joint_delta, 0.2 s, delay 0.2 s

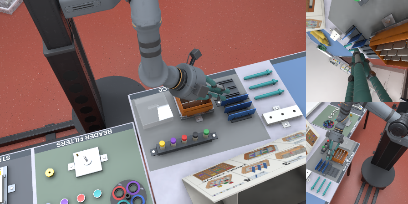R joints 28 66 66 102 -89 -59 122, 396 -431 84, 75 0 -66, -66 0 -75, 14. Torso joints 778. Camera 88 -939 924, 8 54 -84, 97 -24 -6

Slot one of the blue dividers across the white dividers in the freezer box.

R481470546462548513488500
